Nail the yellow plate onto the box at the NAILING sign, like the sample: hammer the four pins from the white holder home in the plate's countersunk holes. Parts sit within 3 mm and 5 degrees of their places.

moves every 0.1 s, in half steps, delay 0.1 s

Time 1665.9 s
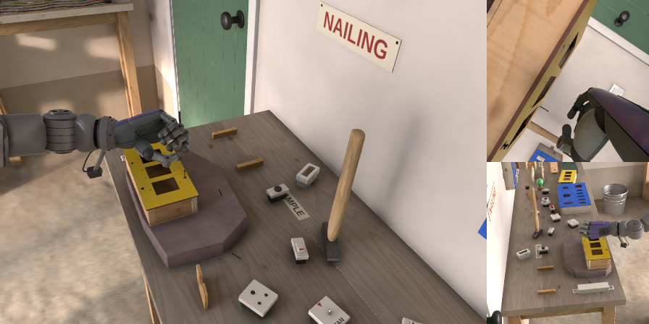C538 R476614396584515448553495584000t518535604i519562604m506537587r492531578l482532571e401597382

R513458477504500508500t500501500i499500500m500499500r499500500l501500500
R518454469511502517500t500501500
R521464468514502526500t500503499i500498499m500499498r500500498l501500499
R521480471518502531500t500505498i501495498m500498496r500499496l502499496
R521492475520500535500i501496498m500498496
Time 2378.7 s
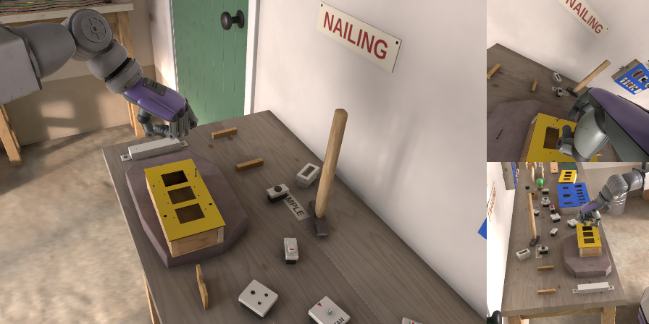C538 R468608400501600500600499501001t517533604i518562604m506536587r491531578l482533570e424559376

Rt500502500i500499500m500500501l500500501
Rt501508497i502492496m500499498r500499497l501500498
Rt500501500i500499500m500500501r500500499l501500500
Rt500501500i500499500m500500501
Rt500499502i499504502r500500501l500500502
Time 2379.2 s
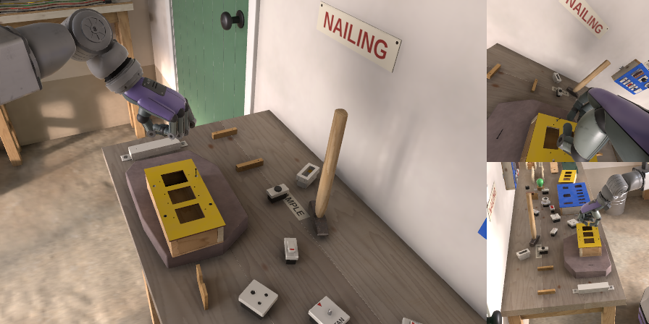C538 R468608400501600500600499501000t518536603i519557603m506536586r491531577l482532569e424559376

Rt500500501
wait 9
R497502505500508500500
R492504516500516500500
R487510527500526500500
R482512534500534500500
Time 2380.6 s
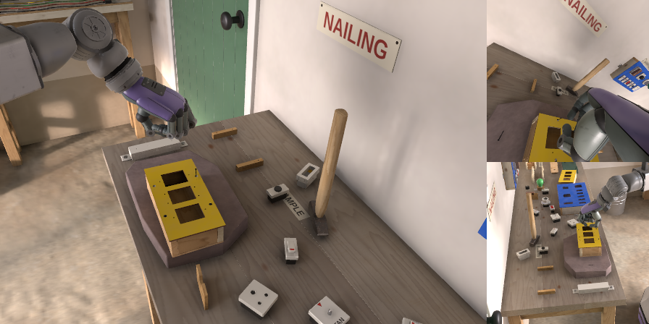C538 R468609401501600500600499495000t518536604i519560604m506536587r491531579l482532571e424559379

R480514537500538500500
R479514539500538500500
R479514539500538500500
R482514538502538501500
R482514538502538501500
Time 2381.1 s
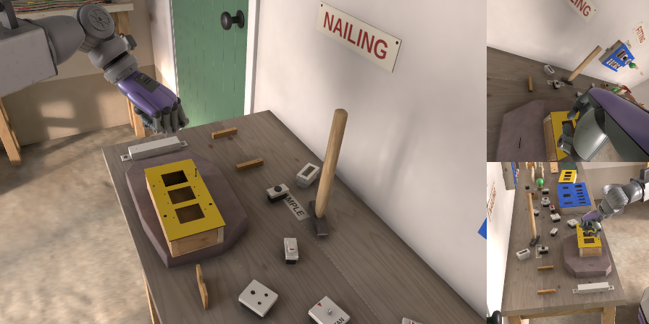C538 R463613411501600500594499465000t518536604i519560604m506536587r491531579l482532571e422563396

R481516536500538500500
R482520534500536500500
R485524526502536501500
R489530517503536502500
R491536511506538502500
